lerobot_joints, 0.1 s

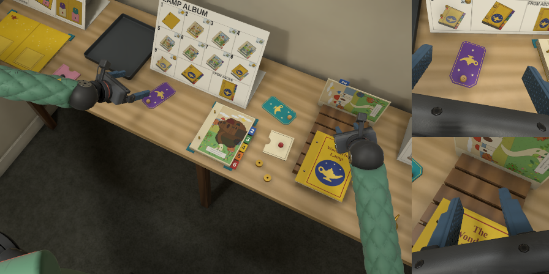R joints 83 64 -73 96 -100 51 -8, 933 -432 140, 71 29 -64, 55 -80 24, 44. L joints -29 131 29 131 47 -36 -91, 737 247 180, 80 -19 -58, -23 -97 0, 110. Torso joints 460. Base. Camera 229 -347 1193, 39 25 -89, 49 -87 -3
{"right_j1.pos": 83.2, "right_j2.pos": 64.1, "right_j3.pos": -73.3, "right_j4.pos": 95.7, "right_j5.pos": -100.4, "right_j6.pos": 51.0, "right_j7.pos": -8.0, "right_grip.pos": 40, "left_j1.pos": -29.0, "left_j2.pos": 130.9, "left_j3.pos": 28.9, "left_j4.pos": 130.5, "left_j5.pos": 47.2, "left_j6.pos": -36.5, "left_j7.pos": -90.8, "left_grip.pos": 100, "t1.pos": 460.4, "forward.pos": 0.0, "left.pos": 0.0, "turn_left.pos": 0.0}

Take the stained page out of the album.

{"right_j1.pos": 80.8, "right_j2.pos": 63.2, "right_j3.pos": -71.9, "right_j4.pos": 99.4, "right_j5.pos": -118.2, "right_j6.pos": 44.2, "right_j7.pos": 16.8, "right_grip.pos": 39, "left_j1.pos": -29.0, "left_j2.pos": 130.9, "left_j3.pos": 28.9, "left_j4.pos": 130.5, "left_j5.pos": 47.2, "left_j6.pos": -36.5, "left_j7.pos": -90.8, "left_grip.pos": 100, "t1.pos": 460.4, "forward.pos": 0.0, "left.pos": 0.0, "turn_left.pos": 0.0}
